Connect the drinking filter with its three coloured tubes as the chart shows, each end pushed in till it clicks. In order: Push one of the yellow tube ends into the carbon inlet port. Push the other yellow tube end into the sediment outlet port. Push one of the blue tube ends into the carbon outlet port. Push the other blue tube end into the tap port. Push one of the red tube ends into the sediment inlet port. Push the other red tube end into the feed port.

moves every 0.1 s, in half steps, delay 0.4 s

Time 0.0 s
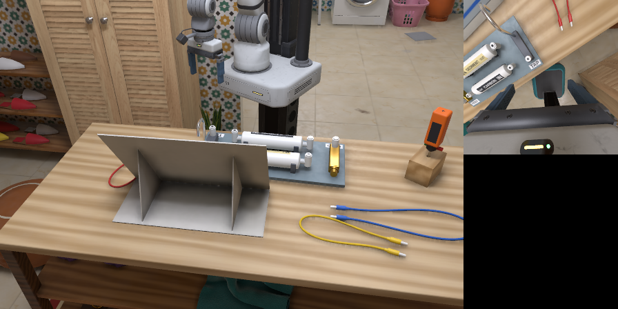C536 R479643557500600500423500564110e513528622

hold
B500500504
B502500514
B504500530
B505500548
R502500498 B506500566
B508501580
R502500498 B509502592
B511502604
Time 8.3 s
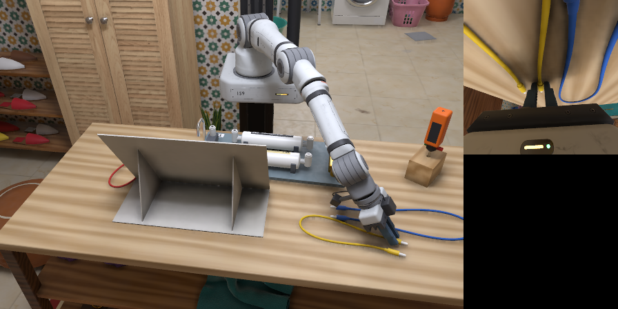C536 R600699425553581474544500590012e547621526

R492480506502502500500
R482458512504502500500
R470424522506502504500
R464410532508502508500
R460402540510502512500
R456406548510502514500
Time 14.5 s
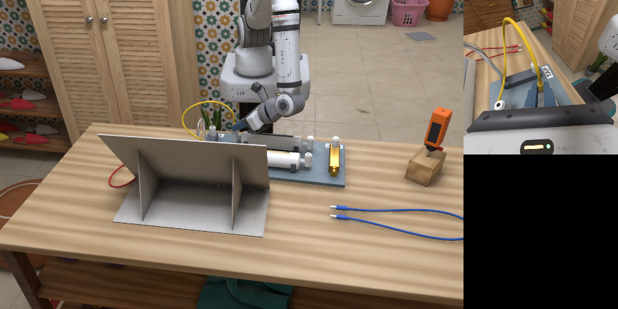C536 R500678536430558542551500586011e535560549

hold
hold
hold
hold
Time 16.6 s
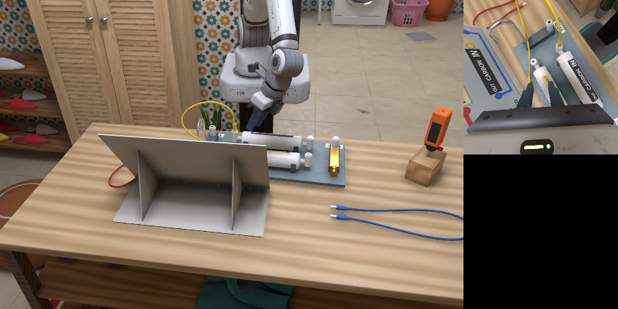C536 R514661506465593513563513577030e528544566

R470564458484520472500
R474572474490518478500
R480570492496514486500
R488556502500508492500
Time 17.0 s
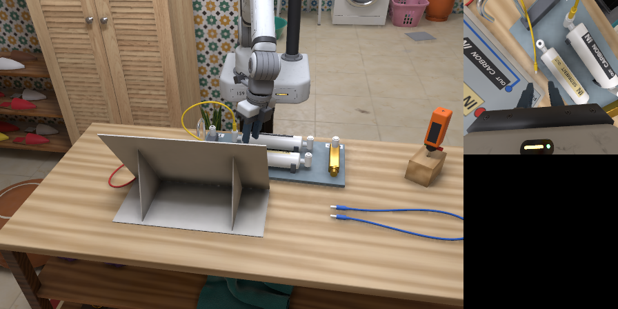C536 R511666494486599502574509567030e522546564

R492538506502504496500
R496520506
R498510504
hold
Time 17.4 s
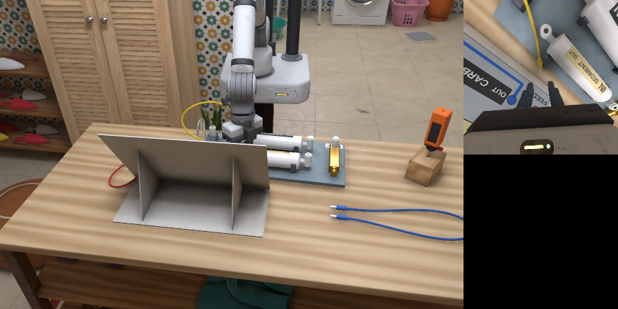C536 R506680489500600497582502557030e514553555

hold
hold
R500502500
R498506502
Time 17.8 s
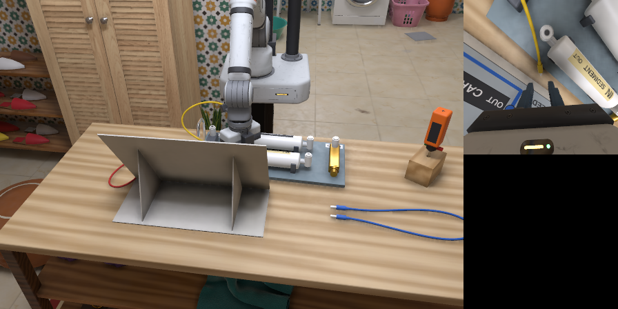C536 R505684490501600498583500556030e513556553

R496508504498498500500
R496508506496498500500
R496508506
R496510506496498500500
R496512506
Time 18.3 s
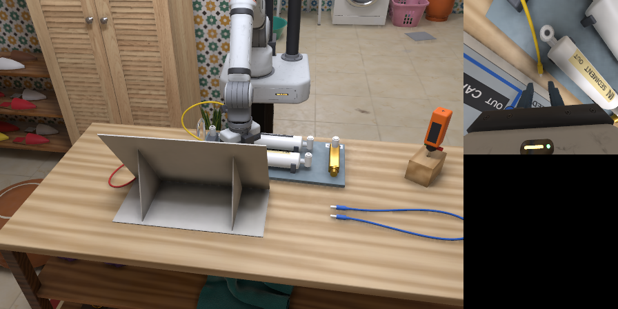C536 R505685490501600498582500557030e513556552

R496510506
R496508504498500500500
R496510504
R496510506500500498500
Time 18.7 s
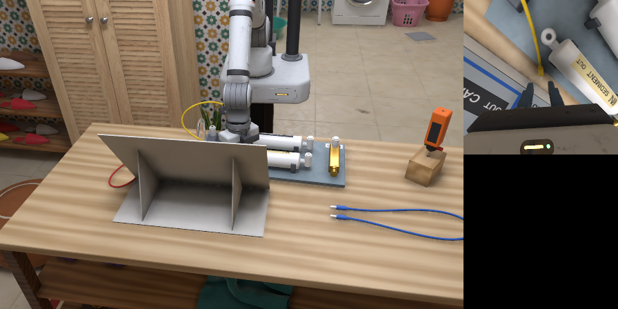C536 R504687492501600495582502558030e512556552

R496510506
R496510506
R498512506
R498512506502500500500
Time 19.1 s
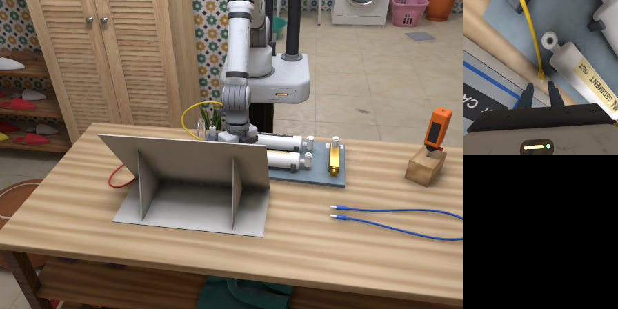C536 R503689493501600494581502558030e511556552

R498510504
R496510504
R496510506
R496510506502500500500
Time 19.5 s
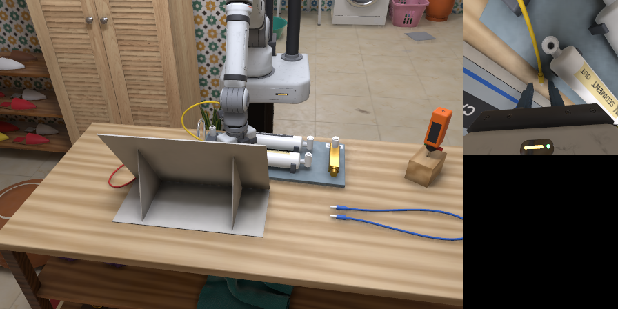C536 R503691494502600495581501558030e510557551

R498510504
R498510504502502500500
R498510506502502500500
R496508504
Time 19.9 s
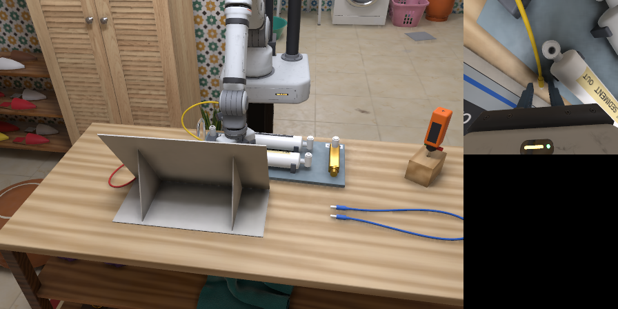C536 R502693495502600496581501558030e510559550

R498506502502500500500
hold
hold
R500498502500500500470
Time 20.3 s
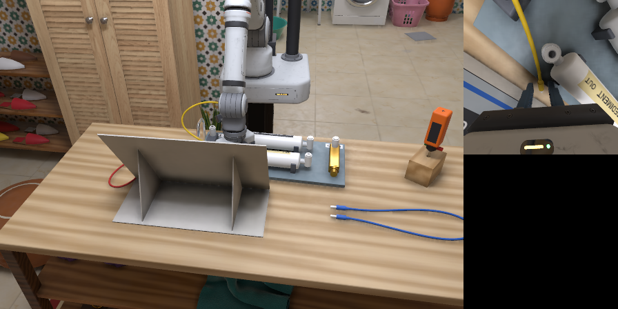C536 R501695496502600497582500557030e509560549

hold
hold
R500500500
hold
hold
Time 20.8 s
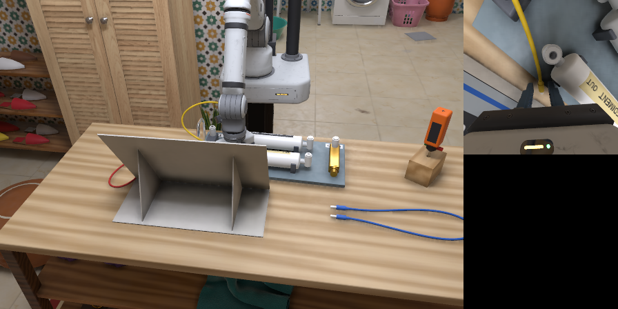C536 R501696496502600498582499557030e509560549

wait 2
R506478498496498500500
R514454496494496502500
R518422498498490506500
R518404504506486510500
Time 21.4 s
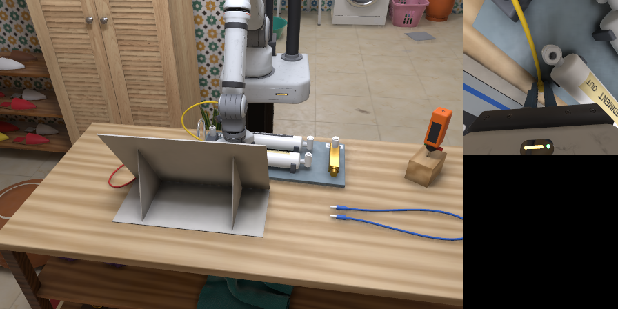C536 R501696496502600498582499557012e509560549

R510404510516484514500
R500418518524484520500
R492440520528486524500
R488454520530488528500
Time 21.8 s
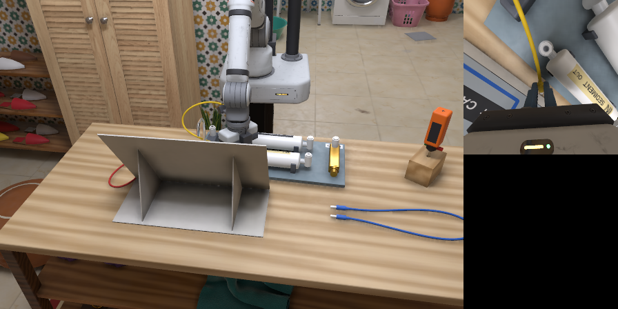C536 R504685495500600496579503561012e512555554

R486466522530490528500
R484472522528492528500
R484478522526494530500
R484484520526494530500
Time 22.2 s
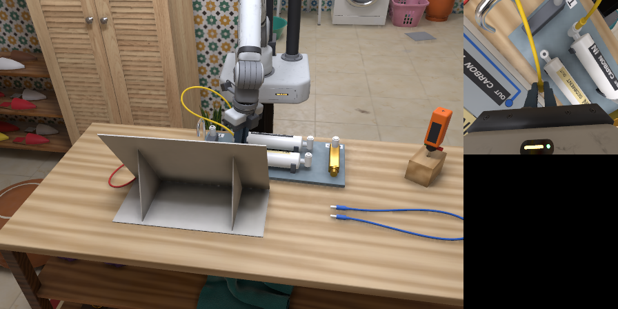C536 R504670499486598511572503569012e517549560

R484490520526494530500
R484494520526494530500
R486496520524494532500
R488500520524496532500
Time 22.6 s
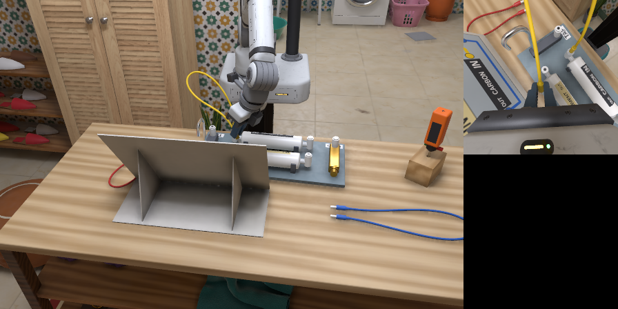C536 R501664503466590528568503574012e521551558

R488508518526496532500
R488512518526496530500
R490516516522494526500
R492516514518494522500
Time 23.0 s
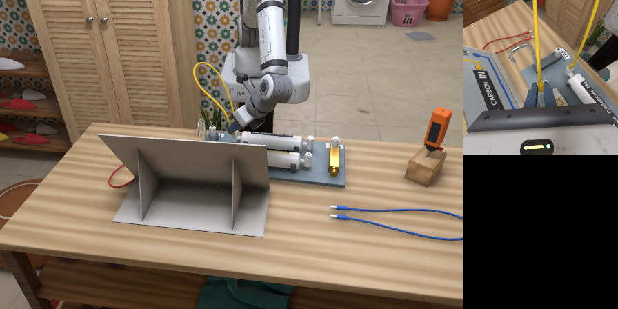C536 R498663507447574541564503577012e525556552

R494518512514496516500
R498520510512498510500
R498518508508500504500
R500512506
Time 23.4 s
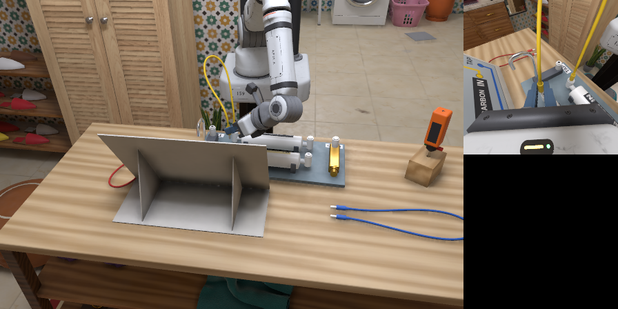C536 R495665510433555550561503580012e529564545

hold
hold
hold
hold
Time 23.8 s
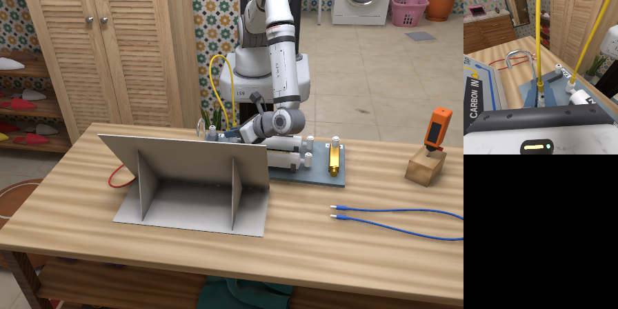C536 R495669512429546553560500580012e531570541

hold
R498506500
R496512500500500498500
R496516500
R498516500
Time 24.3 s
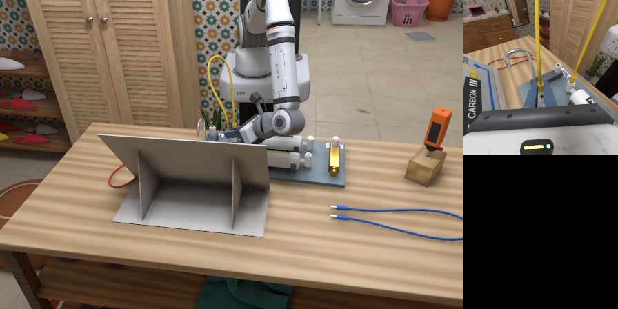C536 R495669512429547553560500580012e531570540

R500516502
R500516502
R500514500
R500514500
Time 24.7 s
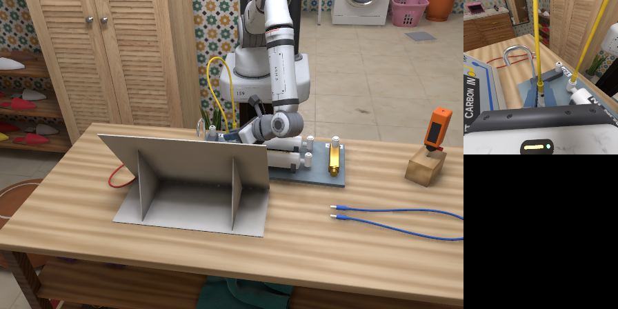C536 R494672512429547553560500580012e530571540

R500518500
R500520500
R498522500
R498522500
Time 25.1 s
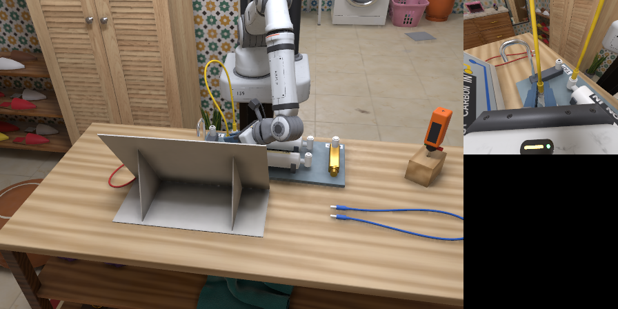C536 R495675513429547553560500580012e531574538

R498520500
R498514500
hold
hold
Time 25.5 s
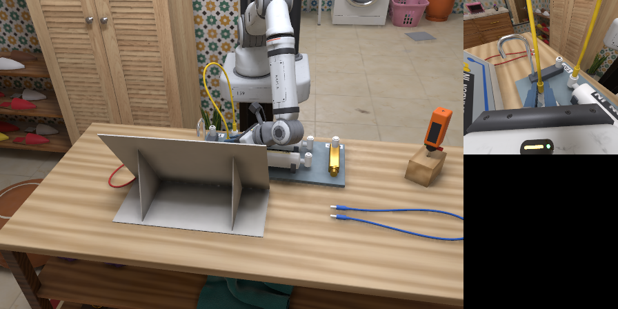C536 R495678513429546553560500580012e531576537

R498506500
R498500500
R498498500
hold
hold
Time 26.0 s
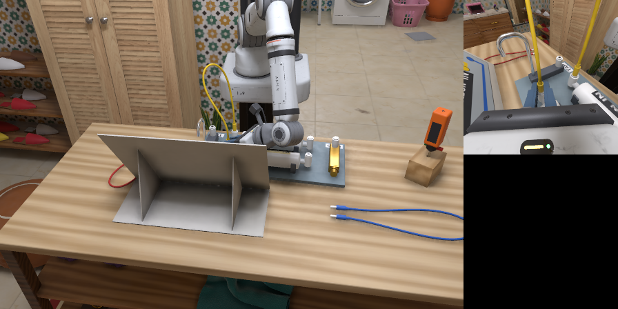C536 R495678513429546553560500580012e531577536

R498498500500500500519
hold
hold
hold
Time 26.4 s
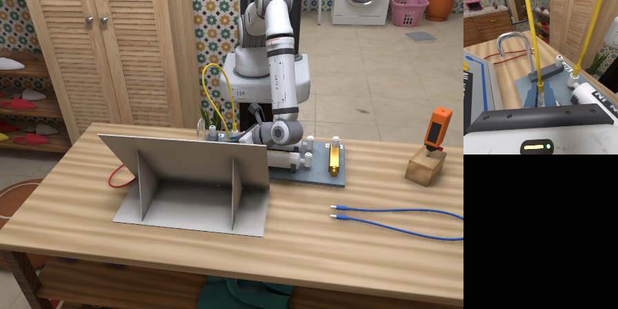C536 R495678513429547553560500580012e531576537

hold
hold
R512492492496498500500
R530478478492494500500
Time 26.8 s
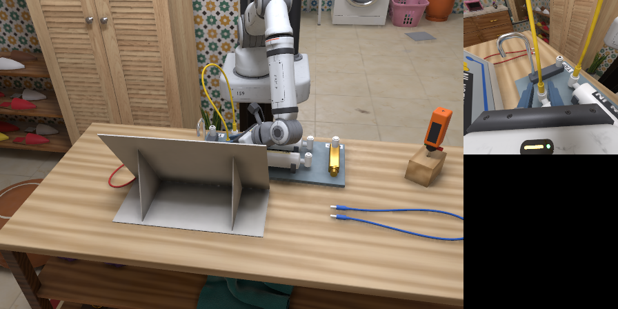C536 R494678512430548553560500580031e531575537

R552462460490486494500
R568456448494478488500
R572458446504470482500
R564468452516468478500
R556476458524466476500
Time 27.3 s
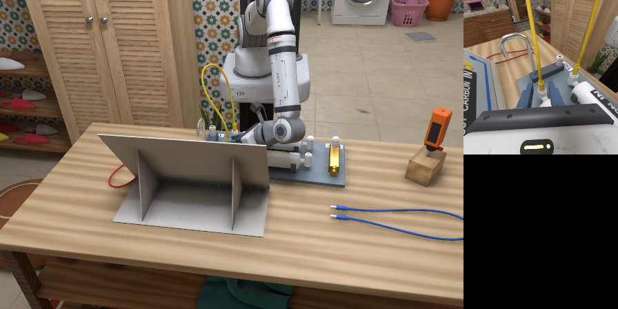C536 R497676511429549550558502581031e532574538

R550480464526466476500
R548484466528464476500
R546486468528464476500
R546488468528464478500
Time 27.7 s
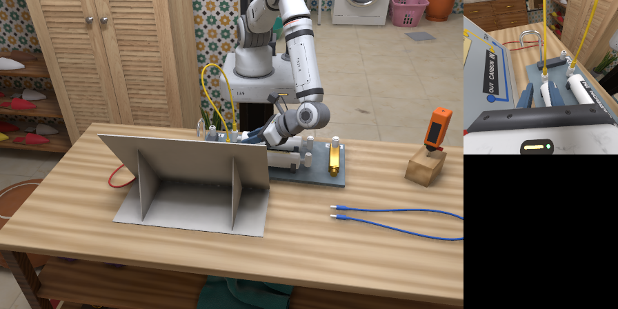C536 R509668501426555539545497589031e540569542

R546490468528464478500
R544492470528464480500
R542492470528464480500
R540494472528464480500
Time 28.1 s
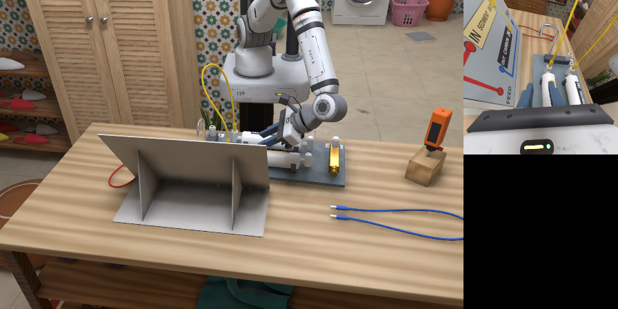C536 R520664493428562531516471594031e544569544

R540494472528462480500
R540496474526462482500
R540496474526462482500
R538498474528462482500
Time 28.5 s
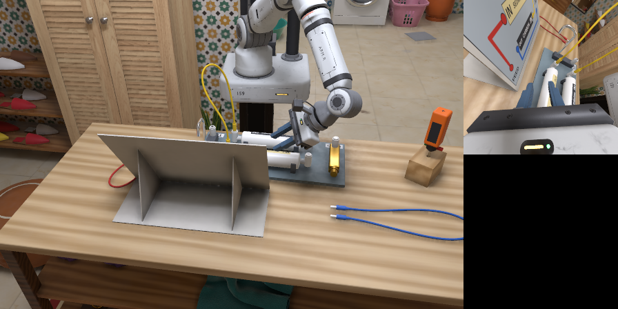C536 R529662486430567526487453587031e547570544

R538500474528462484500
R536502476528462484500
R536502478526460484500
R534502478526460484500
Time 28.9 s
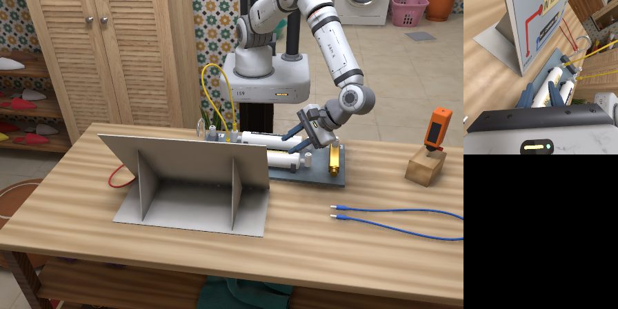C536 R537661481433571521459441569031e550572544

R536502476526460486500
R536504476526460486500
R534506478526460486500
R532508480526460486500
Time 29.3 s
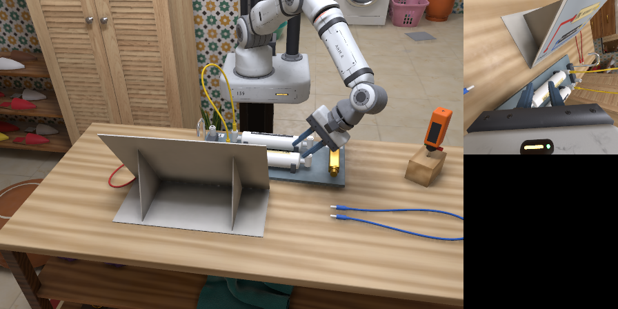C536 R545662475437575518436436543031e553575542

R532508480526458488500
R532510480524458488500
R530510480524458488500
R530512480524458488500
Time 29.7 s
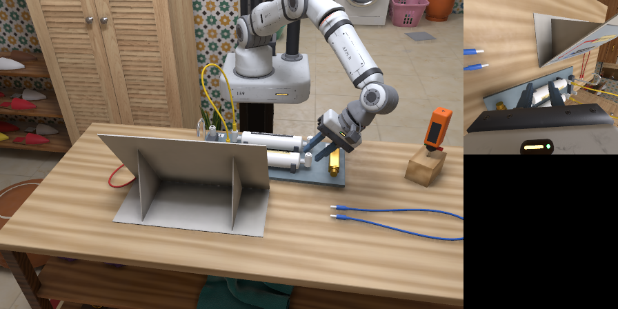C536 R552662471440579514422438510031e555579541

R530516482524458488500
R528516482524458488500
R526516484524458488500
R526518484524456488500
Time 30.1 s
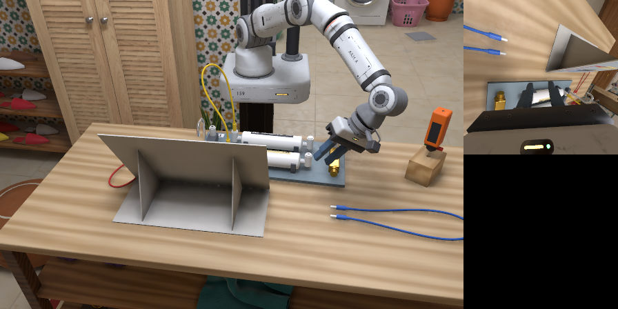C536 R558664466443581512419447477031e558584540

R526522484524456490500
R524524484524456490500
R522526486524458490500
R520528488522458490500
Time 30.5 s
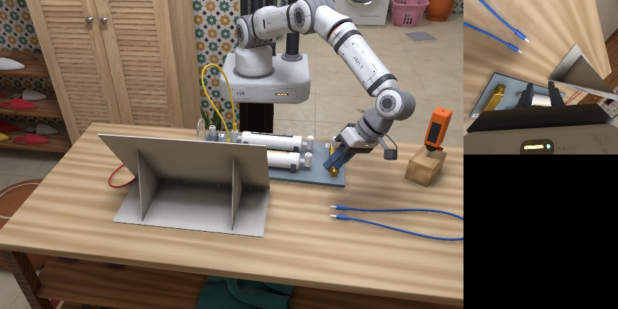C536 R564667462447584510427460445031e560590538

R520532488522456490500
R516536490522458492500
R512534492520464494500
R508532496516472494500
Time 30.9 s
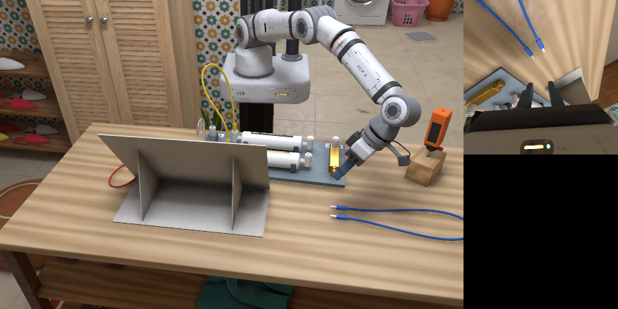C536 R569672459450586509445477420031e561597536

R506532498512480496500
R504528498508488498500
R502522500
R500510500502498500500
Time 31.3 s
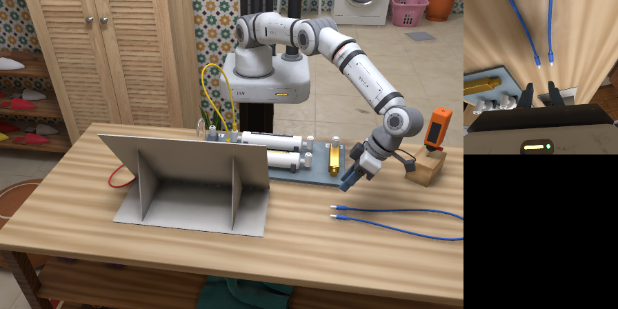C536 R572679457453588509470493405031e563604534

hold
hold
hold
hold
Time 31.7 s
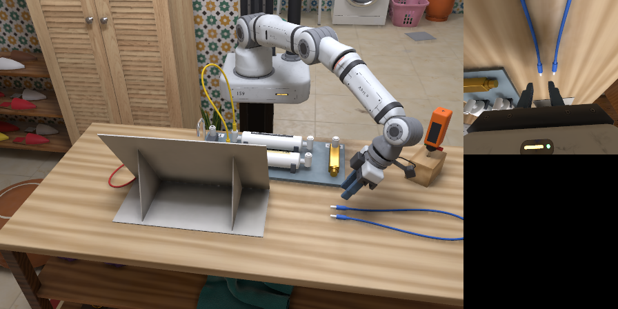C536 R573685457454588510479500402031e563610533

hold
R502520500498500500500
R502538500
R502552500
R500550498500498502500
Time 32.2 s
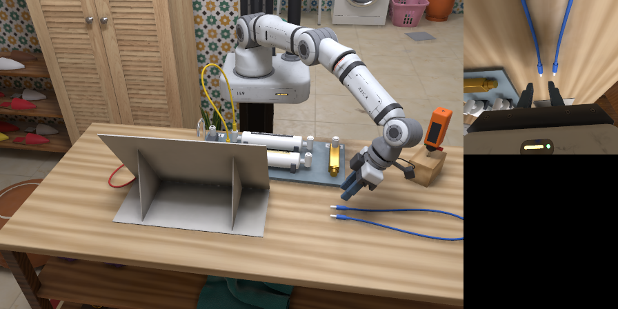C536 R573685457454588510480500402031e563610533

R500542500
R500530502
R500516500
hold
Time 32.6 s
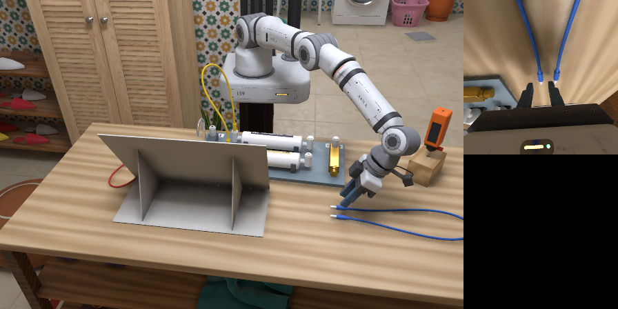C536 R573693456454588509480499402031e564614532

R500504500
hold
R500500500500500500470
hold
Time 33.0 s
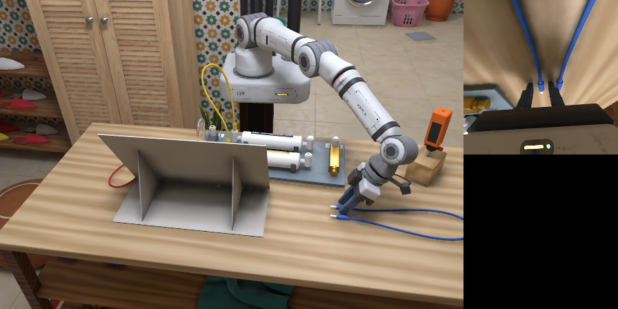C536 R573698457453588509480499402031e564619532

hold
hold
hold
hold
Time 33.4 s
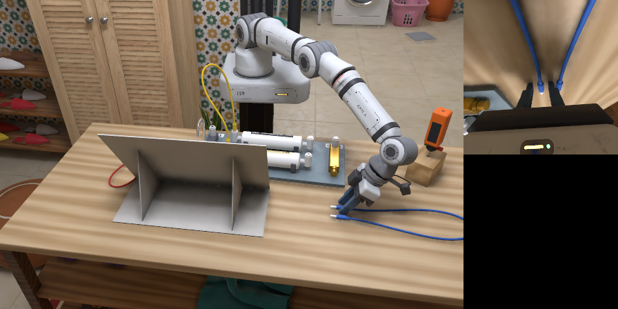C536 R573699456453588509480499402027e564620532

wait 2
R490480504502502500500
R480456506
R466424510502504500500
R456408516504506500500
